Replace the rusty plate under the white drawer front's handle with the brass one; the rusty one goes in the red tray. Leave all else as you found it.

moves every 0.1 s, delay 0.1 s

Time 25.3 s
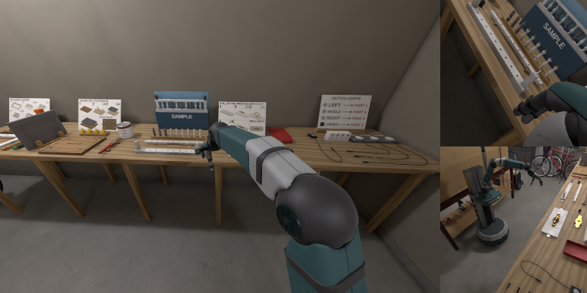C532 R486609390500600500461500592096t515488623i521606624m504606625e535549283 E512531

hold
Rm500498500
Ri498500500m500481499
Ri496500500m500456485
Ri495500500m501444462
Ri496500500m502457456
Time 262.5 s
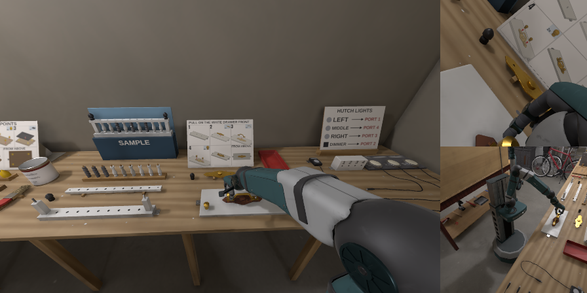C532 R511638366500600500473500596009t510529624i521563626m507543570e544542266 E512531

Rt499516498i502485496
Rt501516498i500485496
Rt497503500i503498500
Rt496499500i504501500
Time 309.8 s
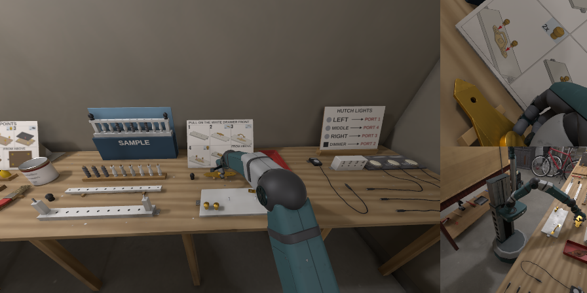C532 R501649413499600505474495596013t517528607i517567607m506544574e534564305 E512531

Rt500503498i501493498m500500499
Rt501507497i502489496m500500497
Rt501511495i502487494
Rt501511496i502488495m500500497
Rt501513495m500500497
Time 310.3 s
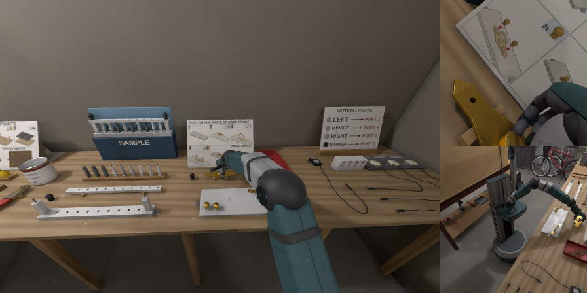C532 R501649413499600505474495596011t517528606i518564607m506544572e534564305 E512531

Ri502487494m500500497
Rm500500497
Rm500500497
R500499500
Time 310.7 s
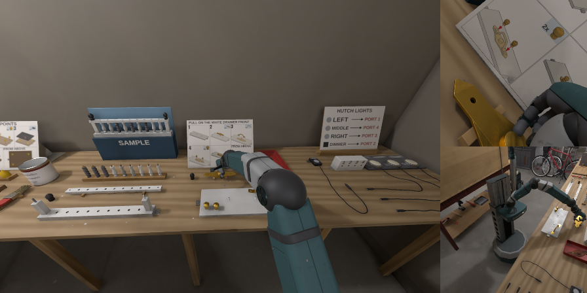C532 R501649413499600505474495596011t517528606i518564608m506544568e534564305 E512531

R500493500m500500497
R500485500
R501481500
R501482500m500501498
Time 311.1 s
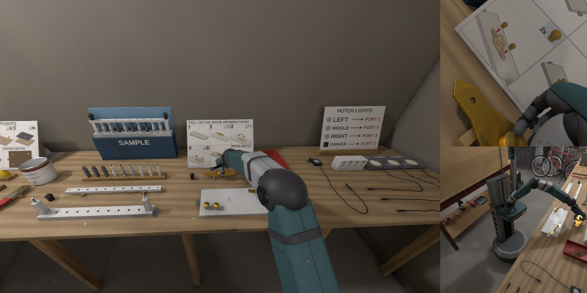C532 R501645413499600505474495596011t518528607i518564608m506544565e534563304 E512531

R500489500
R500495500
hold
hold
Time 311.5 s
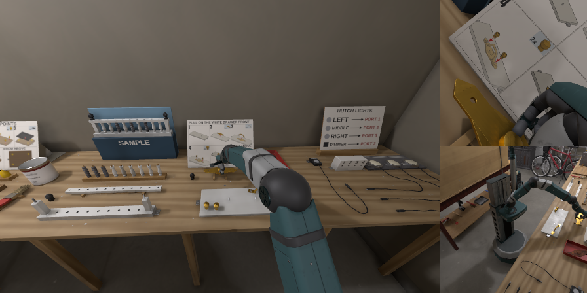C532 R501641413499600505474495596011t518528607i518564608m506545563e535562303 E512531

R505493490500501500500
R512488479
R519486467500501499500
R524490459499500498500
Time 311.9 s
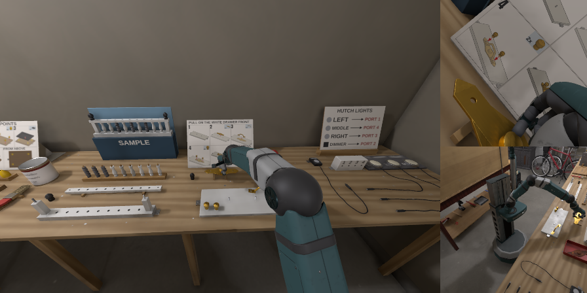C532 R507637403499600505475495597011t518528607i518564608m506545563e537555295 E512531

R527494454499499497500
R527497453499499496500
R527499453498499496500
R527500453498499496500
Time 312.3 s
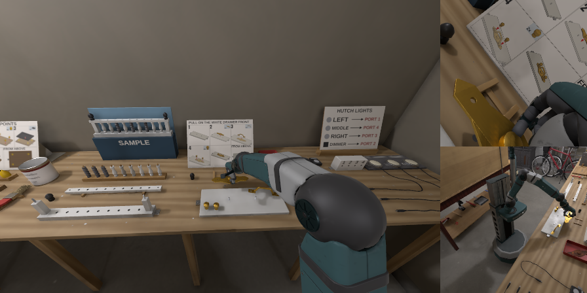C532 R518636383504600505473497596011t518528607i518564608m506545563e543546278 E512531

R527500455498500497500
R524501460498500497500
R517506473
R509511486498500498500
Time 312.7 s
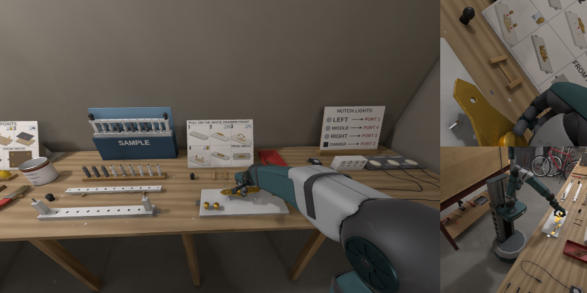C532 R526638369507600504473498596011t518528607i518564608m506545563e547541265 E512531

R504508495
R502502499
hold
hold
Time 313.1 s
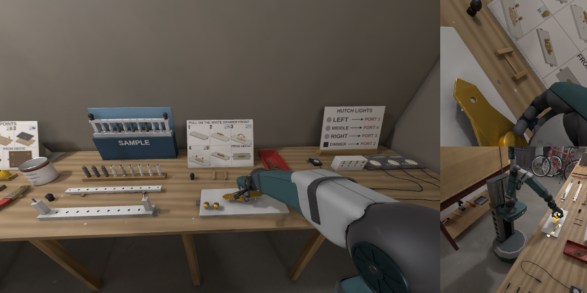C532 R528640367508600502473500596011t518528607i518564608m506545563e547541265 E512531

R500500500
R500502500501500500500
R500503500502500500500
R501504500502500500500
R501505499
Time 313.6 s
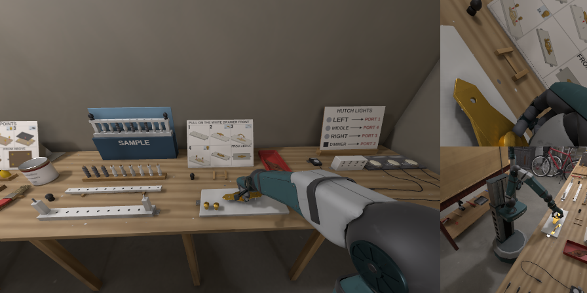C532 R528641367508600504473499596011t518528607i518564608m506545563e547542265 E512531

R500505500
R500505500
R500505500
R500505500
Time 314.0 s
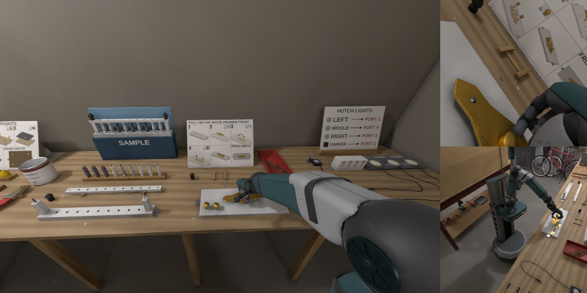C532 R528644367508600504473498596011t518528607i518564608m506545563e546542266 E512531

R500505500
R500505499
R500504499
R500504500
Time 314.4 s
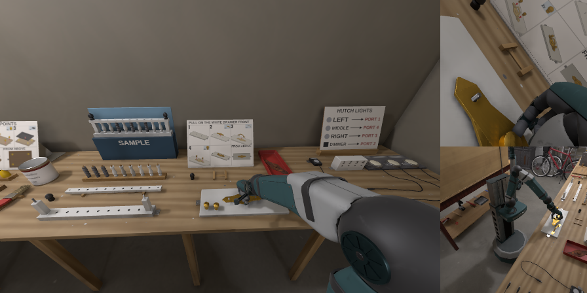C532 R528646367508600504473498596011t518528607i518564608m506545563e546542268 E512531

R500503500
hold
hold
Rt500506497i501493497
Rt499500500i500499500
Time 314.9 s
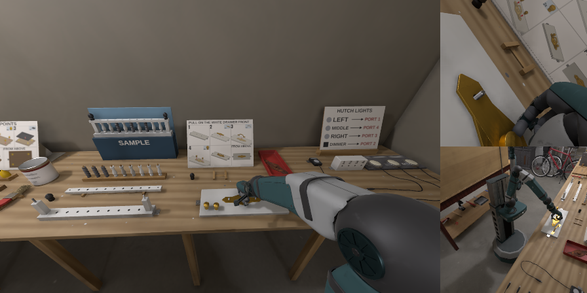C532 R528647367508600504473498596012t518528607i517564608m506545563e546542268 E512531

Rt500498500i500502500
Rt499495500i499504500
Rt499493501i499506499m500499503
Rt499495499i499506499m500499506
Rt500499500i500503500
Rt500501499m500500506
